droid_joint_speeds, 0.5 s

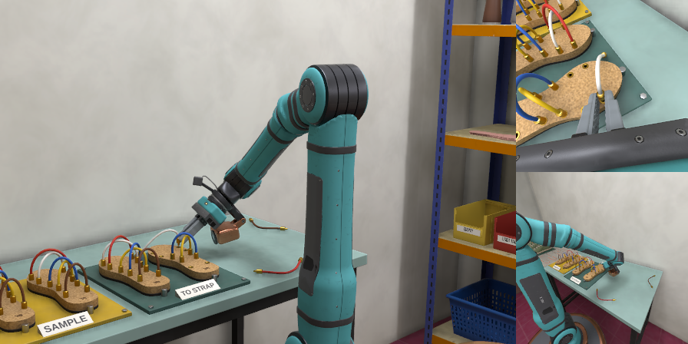R joints 14 -7 132 56 66 60, 549 51 61, 22 73 -65, 96 -26 4, 10. Camera -980 1003 627, 77 -61 -21, -62 -79 1

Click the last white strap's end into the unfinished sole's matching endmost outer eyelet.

[0.00, 0.01, 0.02, 0.01, -0.02, -0.03, 1.00]
